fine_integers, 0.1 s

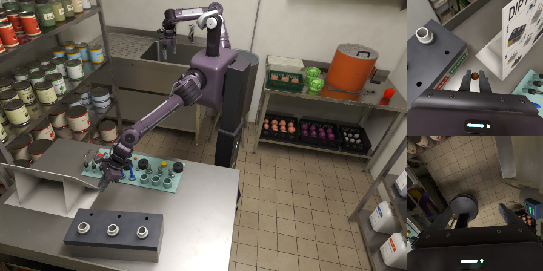R 484 -241 354, 0 0 -100, 0 -100 0, 110. L 189 785 177, 32 47 -82, 83 -56 0, 17. Base. Camera -505 1290 1109, 32 -71 -63, -89 -45 6
48352,-24120,35420,31410,2,-30,11000,18866,78529,17652,-24352,-12905,-7672,1719,0,0,0

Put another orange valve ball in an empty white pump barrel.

48358,-24108,35419,31402,3,-24,11000,17043,83483,18417,-23931,-13329,-7562,1240,13,-5,1
